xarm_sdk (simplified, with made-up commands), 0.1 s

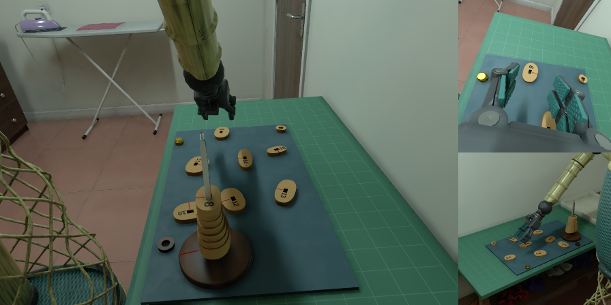R 675 154 138, 13 70 -70, 98 -19 -1, 62. Camera 653 -638 498, 5 84 -54, 99 -9 -5
arm.set_servo_cartesian([674.9, 153.7, 138.2, -179.0, -45.4, 78.5])
arm.set_gripper_position(471)

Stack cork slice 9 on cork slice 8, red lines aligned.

arm.set_servo_cartesian([679.1, 195.0, 95.4, -179.6, -45.1, 78.0])
